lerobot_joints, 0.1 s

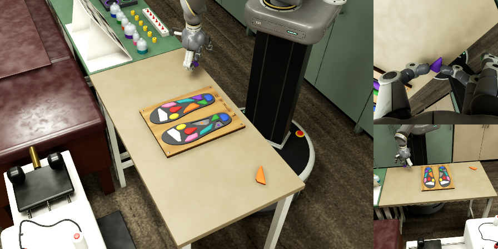R joints 8 55 -49 141 83 42 23, 210 -269 37, -6 -1 -100, -99 -16 6, 22, tips 0 -25 158, 30 109 169, 0 20 160, -30 109 169. Torso joints 818. Base. Camera 1303 374 986, -59 -37 -72, -52 85 -1
{"j1.pos": 8.5, "j2.pos": 55.4, "j3.pos": -49.0, "j4.pos": 141.4, "j5.pos": 82.6, "j6.pos": 41.6, "j7.pos": 22.9, "grip.pos": 14, "thumb_x.pos": 0.0, "thumb_y.pos": -25.0, "thumb_z.pos": 157.6, "index_x.pos": 30.3, "index_y.pos": 109.1, "index_z.pos": 168.8, "middle_x.pos": 0.0, "middle_y.pos": 20.2, "middle_z.pos": 160.3, "ring_x.pos": -30.3, "ring_y.pos": 108.6, "ring_z.pos": 168.9, "t1.pos": 818.4, "forward.pos": 0.0, "left.pos": 0.0, "turn_left.pos": 0.0}

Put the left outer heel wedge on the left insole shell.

{"j1.pos": 1.0, "j2.pos": 51.4, "j3.pos": -49.2, "j4.pos": 142.3, "j5.pos": 77.8, "j6.pos": 39.0, "j7.pos": 22.7, "grip.pos": 5, "thumb_x.pos": 0.0, "thumb_y.pos": -22.8, "thumb_z.pos": 156.5, "index_x.pos": 30.3, "index_y.pos": 106.1, "index_z.pos": 170.3, "middle_x.pos": 0.0, "middle_y.pos": 16.7, "middle_z.pos": 158.8, "ring_x.pos": -30.3, "ring_y.pos": 106.7, "ring_z.pos": 170.1, "t1.pos": 818.3, "forward.pos": 0.1, "left.pos": 0.0, "turn_left.pos": 0.0}
